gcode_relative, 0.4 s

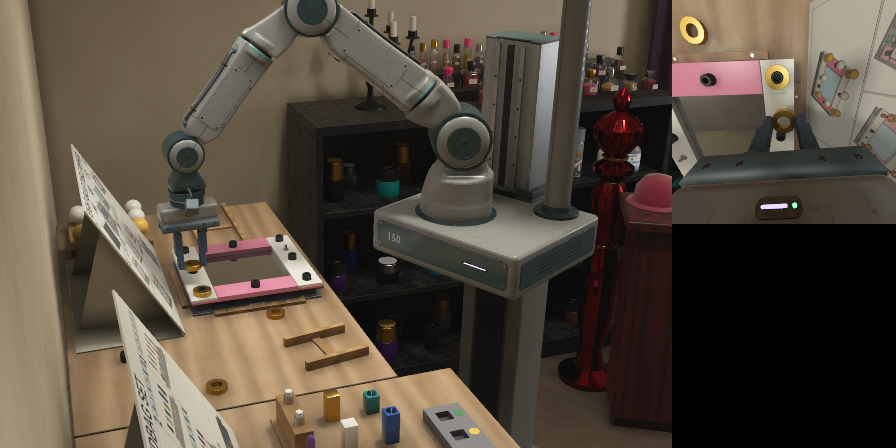R 498 -309 80, 0 1 -100, 92 -40 -1, 32. Base. Camera 1373 959 760, -66 -65 -37, -70 71 0

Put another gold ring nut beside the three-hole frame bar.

G91 G1 X-56.8 Y-92.0 Z6.0 A0.1 B-0.1 C27.3 S0.0
